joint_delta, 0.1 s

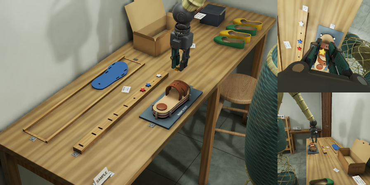R joints 160 7 -2 130 -13 -30 104, 556 -267 150, 1 0 -100, -99 13 -1, 24. Torso joints 558. Base. Camera 41 1175 1080, 36 -73 -58, -90 -44 0

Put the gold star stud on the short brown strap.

R500496500523494519509492 B500500500
